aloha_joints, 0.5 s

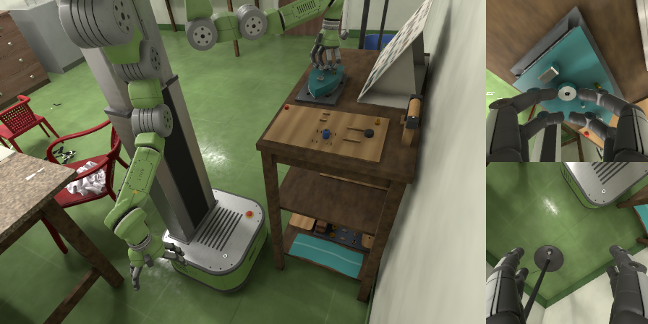R joints 68 -35 39 79 149 99 29, 176 -429 690, 0 0 -100, 60 80 0, 126, tips 18 -74 147, 18 74 147, -18 74 147, -18 -74 147. L joints 40 -10 86 25 127 147 -136, 405 430 925, -9 -22 -97, 78 -62 7, 26, tips 19 21 130, 18 -21 130, -18 -11 128, -18 11 128. Torso joints 733. Base. Camera 692 -651 1483, -42 61 -67, 88 45 -14
[0.691, -0.179, 1.509, 0.429, 2.220, 2.574, -2.376, 0.21, 0.019, 0.021, 0.130, 0.018, -0.021, 0.130, -0.018, -0.011, 0.128, -0.018, 0.011, 0.128, 1.183, -0.606, 0.677, 1.371, 2.608, 1.736, 0.503, 1.00, 0.018, -0.074, 0.147, 0.018, 0.074, 0.147, -0.018, 0.074, 0.147, -0.018, -0.074, 0.147, 0.733, 0.000, 0.000, 0.000]

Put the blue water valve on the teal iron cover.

[0.689, -0.182, 1.562, 0.397, 2.190, 2.615, -2.395, 0.21, 0.018, 0.021, 0.131, 0.018, -0.022, 0.131, -0.018, -0.021, 0.130, -0.018, 0.021, 0.131, 1.183, -0.605, 0.677, 1.371, 2.609, 1.736, 0.502, 1.00, 0.018, -0.074, 0.147, 0.018, 0.074, 0.147, -0.018, 0.074, 0.147, -0.018, -0.074, 0.147, 0.733, 0.000, 0.000, 0.000]
